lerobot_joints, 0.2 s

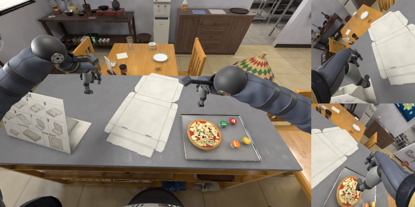R joints 67 48 -64 128 43 -95 71, 498 -163 282, 6 0 -100, 100 -5 6, 35, tips 16 11 115, 16 78 109, 6 44 74, -10 40 66, -21 39 60. L joints 59 58 -44 115 62 -92 40, 518 279 303, -13 2 -99, -99 7 13, 37, tips 16 -11 114, 15 -83 118, 6 -44 75, -10 -40 67, -22 -39 60. Torso joints 831. Base. Camera 127 4 678, 64 2 -77, 4 -100 0
{"right_j1.pos": 67.0, "right_j2.pos": 48.0, "right_j3.pos": -64.0, "right_j4.pos": 128.4, "right_j5.pos": 43.3, "right_j6.pos": -95.0, "right_j7.pos": 71.1, "right_grip.pos": 36, "right_thumb_x.pos": 15.9, "right_thumb_y.pos": 11.0, "right_thumb_z.pos": 115.0, "right_index_x.pos": 15.9, "right_index_y.pos": 78.0, "right_index_z.pos": 109.3, "right_middle_x.pos": 6.0, "right_middle_y.pos": 44.0, "right_middle_z.pos": 74.4, "right_ring_x.pos": -9.6, "right_ring_y.pos": 40.1, "right_ring_z.pos": 66.5, "right_little_x.pos": -21.0, "right_little_y.pos": 39.0, "right_little_z.pos": 59.6, "left_j1.pos": 59.0, "left_j2.pos": 57.8, "left_j3.pos": -43.8, "left_j4.pos": 114.7, "left_j5.pos": 61.9, "left_j6.pos": -92.1, "left_j7.pos": 39.8, "left_grip.pos": 39, "left_thumb_x.pos": 16.1, "left_thumb_y.pos": -11.1, "left_thumb_z.pos": 114.3, "left_index_x.pos": 15.4, "left_index_y.pos": -82.8, "left_index_z.pos": 117.7, "left_middle_x.pos": 6.0, "left_middle_y.pos": -43.9, "left_middle_z.pos": 74.6, "left_ring_x.pos": -9.9, "left_ring_y.pos": -40.1, "left_ring_z.pos": 66.5, "left_little_x.pos": -21.5, "left_little_y.pos": -39.2, "left_little_z.pos": 59.7, "t1.pos": 831.3, "forward.pos": 0.0, "left.pos": 0.0, "turn_left.pos": 0.0}

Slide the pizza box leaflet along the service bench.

{"right_j1.pos": 62.2, "right_j2.pos": 45.1, "right_j3.pos": -70.5, "right_j4.pos": 129.3, "right_j5.pos": 32.7, "right_j6.pos": -93.8, "right_j7.pos": 77.3, "right_grip.pos": 32, "right_thumb_x.pos": 15.9, "right_thumb_y.pos": 16.0, "right_thumb_z.pos": 107.0, "right_index_x.pos": 15.5, "right_index_y.pos": 77.7, "right_index_z.pos": 106.9, "right_middle_x.pos": 6.0, "right_middle_y.pos": 44.0, "right_middle_z.pos": 74.3, "right_ring_x.pos": -9.6, "right_ring_y.pos": 40.4, "right_ring_z.pos": 66.5, "right_little_x.pos": -20.9, "right_little_y.pos": 39.0, "right_little_z.pos": 59.5, "left_j1.pos": 58.0, "left_j2.pos": 61.9, "left_j3.pos": -42.4, "left_j4.pos": 110.9, "left_j5.pos": 67.0, "left_j6.pos": -91.1, "left_j7.pos": 32.4, "left_grip.pos": 24, "left_thumb_x.pos": 17.0, "left_thumb_y.pos": -24.1, "left_thumb_z.pos": 106.3, "left_index_x.pos": 16.5, "left_index_y.pos": -72.8, "left_index_z.pos": 107.7, "left_middle_x.pos": 6.0, "left_middle_y.pos": -43.9, "left_middle_z.pos": 74.5, "left_ring_x.pos": -10.0, "left_ring_y.pos": -40.1, "left_ring_z.pos": 66.7, "left_little_x.pos": -21.4, "left_little_y.pos": -39.2, "left_little_z.pos": 59.5, "t1.pos": 831.8, "forward.pos": 0.0, "left.pos": 0.0, "turn_left.pos": 0.0}
